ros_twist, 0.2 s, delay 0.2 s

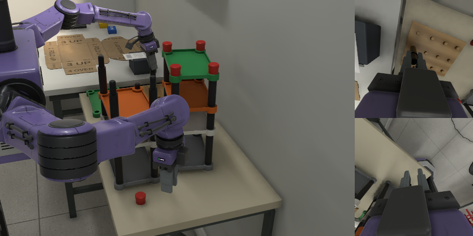R 401 -300 151, 0 0 -100, -64 -77 0, 22. L 605 565 120, 21 1 -98, 7 -100 0, 17. Base. Camera 137 -1114 821, 29 83 -49, 95 -32 1

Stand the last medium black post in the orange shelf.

right_twist: {linear: {x: 0.000, y: 0.000, z: 0.000}, angular: {x: 0.00, y: 0.00, z: 0.00}}
right_gripper: {position: 0.022}
left_twist: {linear: {x: -0.009, y: -0.023, z: 0.101}, angular: {x: 0.00, y: 0.00, z: 0.00}}
left_gripper: {position: 0.000}
cmd_vel: {linear: {x: 0.000, y: 0.000}, angular: {z: 0.00}}
